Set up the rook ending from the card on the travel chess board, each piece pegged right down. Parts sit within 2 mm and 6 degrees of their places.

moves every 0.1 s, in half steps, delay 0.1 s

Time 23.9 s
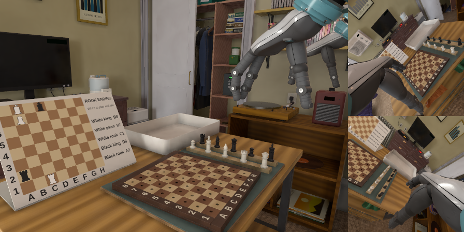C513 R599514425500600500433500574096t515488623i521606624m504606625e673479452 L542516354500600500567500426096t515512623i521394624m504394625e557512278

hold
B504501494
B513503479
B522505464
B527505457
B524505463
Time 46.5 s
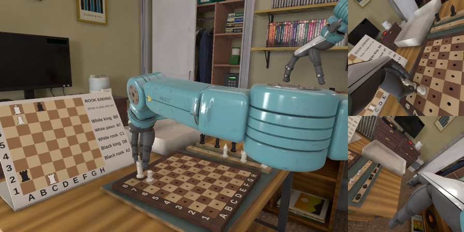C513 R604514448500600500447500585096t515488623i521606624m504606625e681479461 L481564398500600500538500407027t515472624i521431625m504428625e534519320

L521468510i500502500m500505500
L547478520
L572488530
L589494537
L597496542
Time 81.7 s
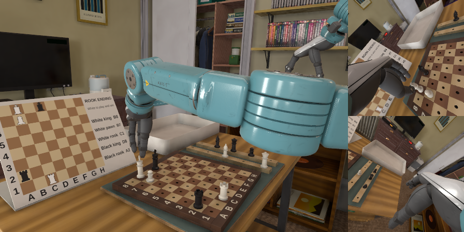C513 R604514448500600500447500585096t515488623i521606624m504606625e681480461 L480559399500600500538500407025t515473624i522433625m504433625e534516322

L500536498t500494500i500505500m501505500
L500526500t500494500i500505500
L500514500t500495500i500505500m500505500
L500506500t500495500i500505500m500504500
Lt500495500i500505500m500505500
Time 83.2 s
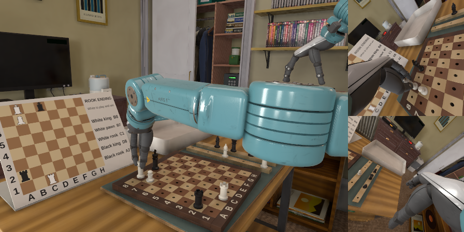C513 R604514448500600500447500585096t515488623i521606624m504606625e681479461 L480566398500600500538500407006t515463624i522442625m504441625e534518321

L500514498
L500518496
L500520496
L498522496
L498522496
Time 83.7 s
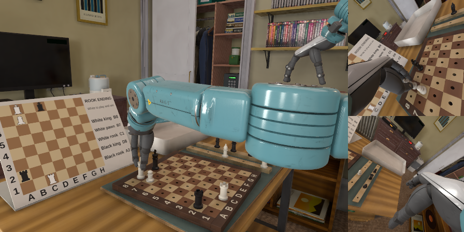C513 R604514448500600500447500585096t515488623i521606624m504606625e681479461 L481567397499600501538502407006t515463624i522444625m504442624e534519320

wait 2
L498520496t501495499i499503499m500501500
L498516498t500499500i500500501m500501500
L498512498t500501500i500499500m500499500
L498506500t500501500i500498500m500498500
L498502500t500502500i500497500m500497500
L498498502t500503500i500496500m500496500
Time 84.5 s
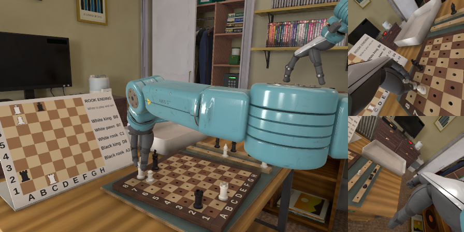C513 R604514448500600500447500585096t515488623i521606624m504606625e681480461 L481567398500600500538500407009t515465624i522442625m504441624e534519320

L498496502t500509500i500490500m500491501
L500492502i500489500
L500482500t500505500i500493500m500496501
L500470500i500498500
L500456500t500506500i499495500m500495500e500480504
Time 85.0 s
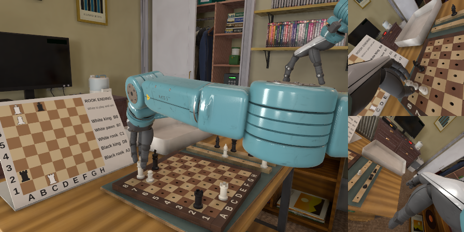C513 R604514448500600500447500585096t515488623i521606624m504606625e681479461 L480563398500600500538500407027t515474624i522431625m504432625e534518320

L502442498t500512500i499490500m500489500
L511434491t501516500i500485500m500484500
L520434478t501518500i500483500m500483500
L533446463t500518500i500483500m500483500
L544458451t500518500i500483500m500483500
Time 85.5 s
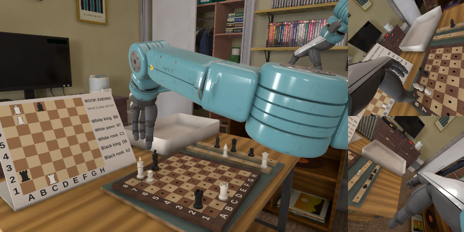C513 R604514448500600500447500585096t515488623i521606624m504606625e681479461 L485547393499600500538500407070t515496625i521410625m504410626e536514316

L548470448t500516499i500487500m500483500
L546478450t500510498
L538486459i500495499
L526490472500500498500
L513496487t500501500
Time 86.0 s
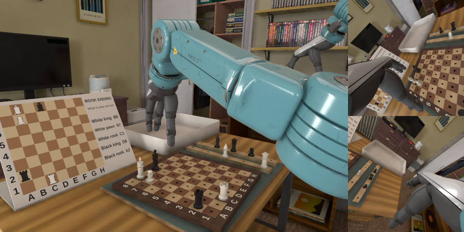C513 R604514448500600500447500585096t515488623i521606624m504606625e681480461 L495542382499600500538500408096t515511623i521395624m504394626e540518303

hold
hold
L498500500
Lt500498501i500503501m500503500
L500502504t500492501i500509501m500508500
L499502508500498500500t500488502i500512501m500511500
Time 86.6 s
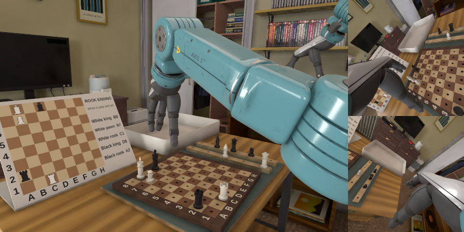C513 R604514448500600500447500585096t515488623i521606624m504606625e681479461 L496541381500600500538500407096t515511623i521397625m504395626e540518302

L497504512500496500500t500487501i500511500m500511500
L497506516500494500500i500509499m500511499
L494508520500494500500i500510500m500512500
L494508524500496500500t500496498i500511500m500512500
L494510530500494500500t500492499i500512500m500512500
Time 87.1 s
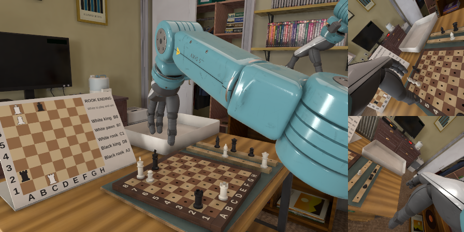C513 R604514448500600500447500585096t515488623i521606624m504606625e681479461 L495543385500600500542500409066t515496625i521416626m504414625e539517305

L493512534500494500500t500490500i500511500m500512500
L491512537500494500500t500489500i500511500m500512500
L491514539500494500500t500489500i500506500m500505500
L491514539500494500500t500490500i500504500m500505500e490488527
L491514539500494500500t500501500i500502500m500501500e492486529
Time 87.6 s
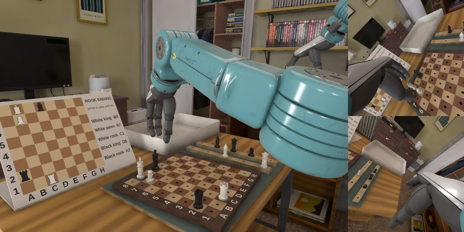C513 R604514448500600500447500585096t515488623i521606624m504606625e681479461 L493546395500600500546500411035t515481624i521431626m504430625e536515313

L491512541500494502500t500498499i500505499m500504499
L491514539500494502500t500498500i500501500m500501500
L491516537502494500500t500495500i500499500m500501500
L491516533502494500500t500496500
L494514530500496500500i500501500m500501500
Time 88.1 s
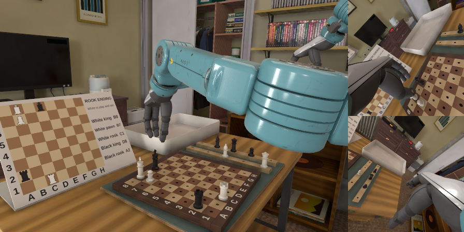C513 R604514448500600500447500585096t515488623i521606624m504606625e681479461 L490550405500600500551500414029t515477624i521433625m504433625e534513321

L496514524t500495499i500504499m500502499
L497514518500498500500t500499500i500501500m500501500
L497514512t500499500i500498500m500499500
L498512506
L498510502
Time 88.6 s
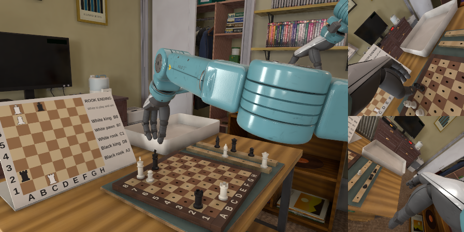C513 R604514448500600500447500585096t515488623i521606624m504606625e681479461 L489554410500600500553500415025t515474624i521434625m504433625e534513325

L500506502
L500506500
L500504500
hold
L500500500
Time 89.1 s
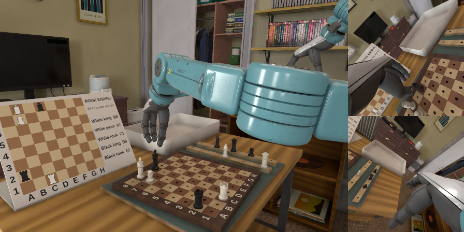C513 R604514448500600500447500585096t515488623i521606624m504606625e681479461 L489555410500600500553500415026t515474624i521433625m504433625e534514325

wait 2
L500514502
L498528506t500498500i500502500m500502500
L498540504m500501500
L500544502t500499500m500501500
L500538500t500497500i500505500m500504500
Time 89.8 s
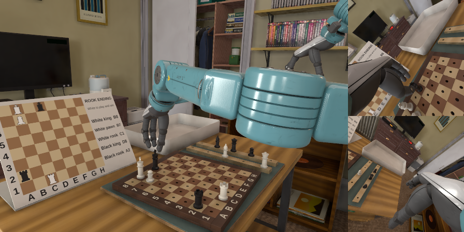C513 R604514448500600500447500585096t515488623i521606624m504606625e681479461 L489562411500600500553500415023t516472624i521434625m504434625e533516326

L500528500
L500514500t499497500i500505500m500504500
Lt499497500i500505500m500504500
Lt500497500i500505500m500504500
Lt500497500i500505500m500504500
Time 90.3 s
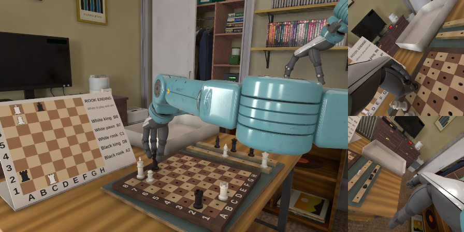C513 R604514448500600500447500585096t515488623i521606624m504606625e681479461 L489566411500600500553500415013t515468624i521441626m504439625e533517326

Lt500497500i500502500m500505500
Lt500501500i500500499m500505500
L500498498m500505500e500492500
L502496498t500496499i500504499m500500499
Lt501491498i500506499m500500499
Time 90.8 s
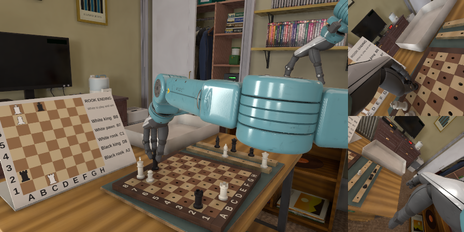C513 R604514448500600500447500585096t515488623i521606624m504606625e681479461 L489566411500600500553500415010t515469624i521443625m504445626e533516325

Lm500499499
Lm500501499
L500498500i499505498m500502499
hold
hold
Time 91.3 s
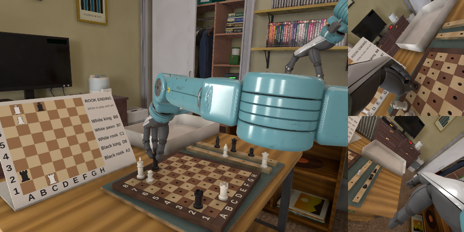C513 R604514448500600500447500585096t515488623i521606624m504606625e681479461 L489566411500600500553500415007t515467624i521445625m504444625e533516325

hold
L500498500
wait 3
L500492500
L500486498
L500480500
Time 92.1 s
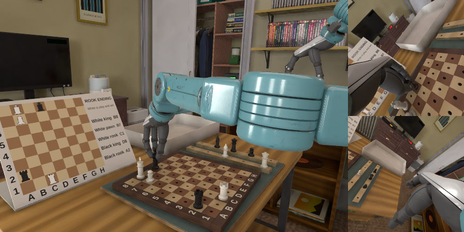C513 R604514448500600500447500585096t515488623i521606624m504606625e681479461 L489565411500600500553500415007t515467624i521445625m504444625e533516325

L500480500
L500484500t500492497i500506498
L500490500t500491497i500507498m500502499
L500498500t501493498i500505498
L500506500
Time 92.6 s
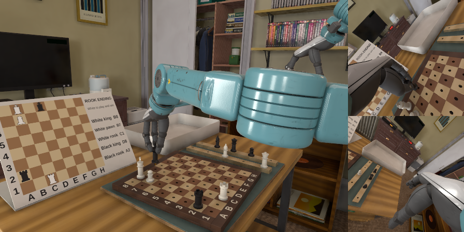C513 R604514448500600500447500585096t515488623i521606624m504606625e681479461 L489561411500600500553500415006t514466624i522445625m504444625e533515325

L500512500
L500512500
L500508500
L500504500
L500504500
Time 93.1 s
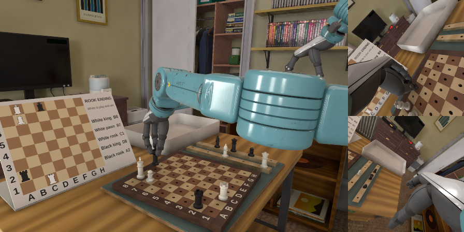C513 R604514448500600500447500585096t515488623i521606624m504606625e681479461 L489563411500600500553500415007t515466624i522445625m504444625e533516325

hold
hold
hold
L500502500
L502504502
L502506502
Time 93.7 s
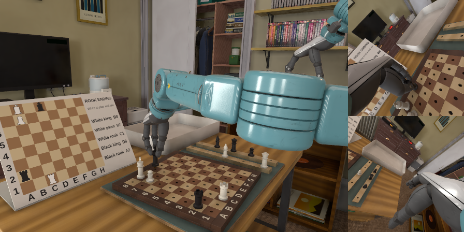C513 R604514448500600500447500585096t515488623i521606624m504606625e681479461 L489564411500600500553500415007t515466624i522445625m504444625e533516325

L500506502
L500508498
L500510496
hold
hold
